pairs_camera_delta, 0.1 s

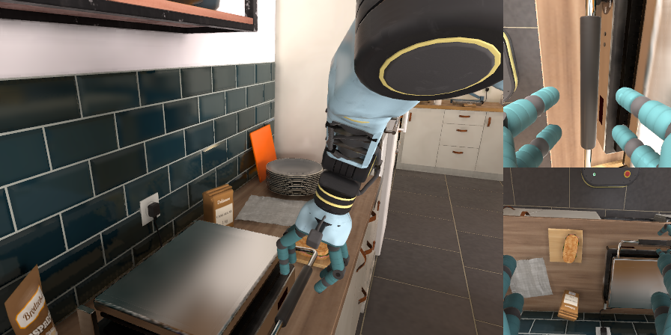R 260 -244 687, 1 95 31, -37 29 -88, 112, tips 19 -66 131, 19 66 131, -19 66 131, -19 -66 131. L 93 176 593, -23 88 40, -88 -37 30, 45, tips 19 31 131, 19 -30 131, -19 -30 131, -19 31 131. Camera 540, -1 -95 -31

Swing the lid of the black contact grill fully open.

R: position x=+0 y=+0 z=+0 rotation rx=+0.0 ry=+0.0 rz=+0.0 | L: position x=-2 y=+7 z=+2 thumb thumb_x=+0 thumb_y=+0 thumb_z=-1 index index_x=+0 index_y=+0 index_z=+0 middle middle_x=+0 middle_y=+0 middle_z=+0 ring ring_x=+0 ring_y=+0 ring_z=+0
